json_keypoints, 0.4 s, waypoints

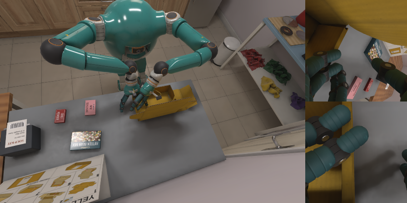R 516 -121 27, 54 -3 -84, -2 -100 2, 126, tips 0 -75 146, 12 74 146, -12 74 146. L 555 -129 111, 43 -64 -64, 36 -52 77, 44, tips 0 31 146, 12 -30 146, -12 -30 147. Base. Camera 810 -226 798, -35 26 -90, 31 94 15
{"right": {"points": [451.4, -117.6, 127.9, 517.7, -48.1, 25.4, 514.4, -194.1, 28.4], "thumb": [0.0, -75.2, 145.8], "index": [11.5, 74.2, 146.3], "middle": [-11.5, 74.3, 146.4]}, "left": {"points": [503.8, -52.7, 188.0, 567.0, -146.3, 136.2, 543.7, -112.5, 86.6], "thumb": [0.0, 31.5, 145.6], "index": [11.5, -29.8, 146.5], "middle": [-11.5, -30.2, 147.0]}, "base": [0.0, 0.0, 0.000]}

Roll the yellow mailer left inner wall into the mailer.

{"right": {"points": [444.1, -118.8, 147.6, 507.6, -46.3, 45.4, 506.3, -192.4, 45.4], "thumb": [0.0, -75.1, 145.8], "index": [11.5, 73.2, 146.1], "middle": [-11.5, 74.4, 146.4]}, "left": {"points": [505.5, -53.1, 171.0, 572.5, -150.9, 125.8, 542.3, -108.1, 62.8], "thumb": [0.0, 31.2, 144.9], "index": [11.5, -49.2, 147.4], "middle": [-11.5, -45.3, 148.0]}, "base": [0.0, -0.1, 0.000]}
